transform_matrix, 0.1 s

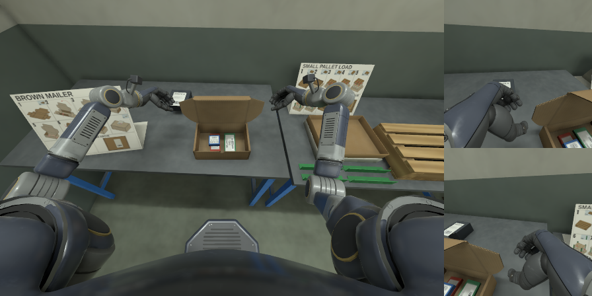R 616 -226 202, 8 64 -76, 100 -8 3, 31, tips 15 23 124, 20 70 125, 4 70 125, -13 70 122, -27 73 109. L 613 225 200, 9 -64 -76, -99 -10 -3, 32, tips 15 -23 124, 21 -70 125, 4 -70 126, -13 -71 122, -28 -73 109. Base. Head 0 57. Camera 104 0 647, 54 0 -84, 0 -100 0
right matrix: 0.040 0.996 0.076 0.616 0.761 -0.080 0.644 -0.226 0.647 0.032 -0.761 0.202; gripper: 0.031; thumb: 0.015 0.023 0.124; index: 0.020 0.070 0.125; middle: 0.004 0.070 0.125; ring: -0.013 0.070 0.122; little: -0.027 0.073 0.109
left matrix: 0.052 -0.995 0.088 0.613 -0.764 -0.096 -0.639 0.225 0.644 -0.034 -0.765 0.200; gripper: 0.032; thumb: 0.015 -0.023 0.124; index: 0.021 -0.070 0.125; middle: 0.004 -0.070 0.126; ring: -0.013 -0.071 0.122; little: -0.028 -0.073 0.109
base: 0.000 0.000 0.000
head: -0.001 1.000

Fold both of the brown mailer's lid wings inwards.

right matrix: 0.040 0.996 0.076 0.617 0.761 -0.080 0.644 -0.223 0.647 0.032 -0.761 0.201; index: 0.021 0.070 0.125; middle: 0.004 0.069 0.125; ring: -0.013 0.069 0.122; little: -0.027 0.072 0.109
left matrix: 0.052 -0.995 0.087 0.614 -0.764 -0.096 -0.639 0.221 0.644 -0.033 -0.765 0.200; gripper: 0.031; thumb: 0.015 -0.024 0.124; index: 0.021 -0.069 0.125; ring: -0.013 -0.070 0.122; little: -0.028 -0.072 0.109
